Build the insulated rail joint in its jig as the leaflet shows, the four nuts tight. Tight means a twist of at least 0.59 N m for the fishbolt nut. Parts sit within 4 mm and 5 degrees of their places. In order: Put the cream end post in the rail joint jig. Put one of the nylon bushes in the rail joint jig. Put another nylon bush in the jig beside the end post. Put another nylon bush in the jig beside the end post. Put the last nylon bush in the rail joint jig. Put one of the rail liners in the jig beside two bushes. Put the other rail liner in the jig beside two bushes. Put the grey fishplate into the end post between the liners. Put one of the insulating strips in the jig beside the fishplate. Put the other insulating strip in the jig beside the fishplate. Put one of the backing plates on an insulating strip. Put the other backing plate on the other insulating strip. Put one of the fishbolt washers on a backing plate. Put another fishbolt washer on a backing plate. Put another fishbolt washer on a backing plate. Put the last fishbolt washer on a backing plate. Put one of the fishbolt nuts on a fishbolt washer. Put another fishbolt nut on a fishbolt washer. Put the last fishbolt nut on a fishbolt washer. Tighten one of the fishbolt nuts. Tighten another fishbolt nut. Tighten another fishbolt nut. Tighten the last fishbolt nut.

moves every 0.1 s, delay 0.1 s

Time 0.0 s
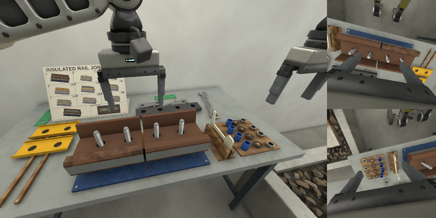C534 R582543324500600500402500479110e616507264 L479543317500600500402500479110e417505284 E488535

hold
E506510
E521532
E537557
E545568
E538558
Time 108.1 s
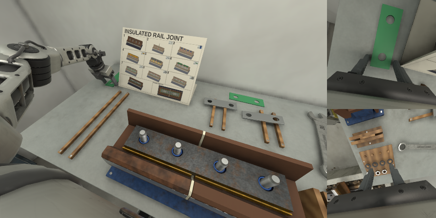C547 R623555251499600500536501593044e618527184 L417609404509595528595500468068e414536320 E521547

L500500500500499500460
L500500500500500500460
L500500500500501500490
L500500500500500500490
L500500500500500500490
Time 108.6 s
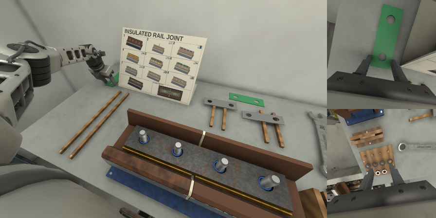C547 R623555251499600500536501593044e618527184 L417609404509595528595500468055e414535320 E521547

hold
L500500500
hold
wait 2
L500492500
L499483498
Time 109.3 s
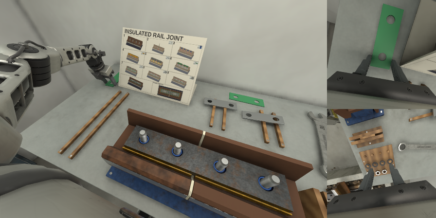C547 R623555251499600500536501593044e618527184 L417608404509596528595500468055e414536320 E521547

L495476487
L490474475
L485478463
L483484456
L484488455
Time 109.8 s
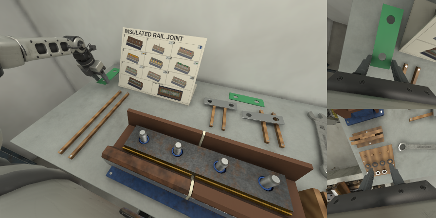C547 R623555251499600500536501593044e618527184 L412597392509595529595501468055e398526310 E521547

L486490459
L490493470
L493496481
L497498491
hold
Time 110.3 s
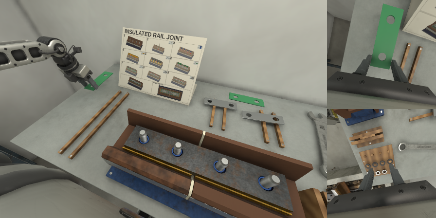C547 R623555251499600500536501593044e618527184 L406592375509595528595500468055e382526292 E521547

hold
hold
hold
L505495496500502500500
L511489491500504500500
L520481485500507500500
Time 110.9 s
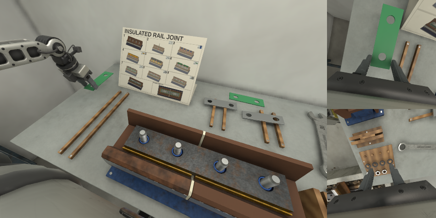C547 R623555251499600500536501593044e618527184 L408591374510596528594500466055e381527291 E521547

L527476479500510500500
L531471476500512500500
L533470474500513499500
L535469473499513499500
L536470472499513500500
